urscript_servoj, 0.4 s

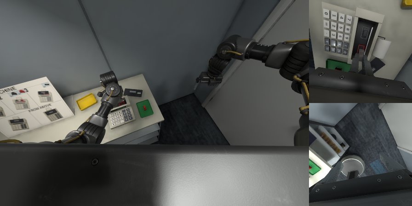R joints 82 35 -104 81 -70 -4 136, 560 -311 991, 0 0 -100, 0 -100 0, 110. L joints 22 6 -21 84 46 -108 86, 522 246 905, 0 0 -100, 92 39 0, 11. Torso joints 926. Camera 115 0 1603, 48 1 -88, 1 -100 0
servoj([1.4226, 0.6113, -1.8110, 1.4051, -1.2300, -0.0664, 2.3680]) # right
rq_move(0) # right
servoj([0.3753, 0.1015, -0.3649, 1.4646, 0.8073, -1.8819, 1.4955]) # left
rq_move(230) # left
set_torso([0.926])

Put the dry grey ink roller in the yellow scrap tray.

servoj([1.4228, 0.6104, -1.8109, 1.4052, -1.2306, -0.0666, 2.3691]) # right
servoj([0.3975, 0.1675, -0.3604, 1.5379, 0.7888, -1.9799, 1.4847]) # left
rq_move(255) # left
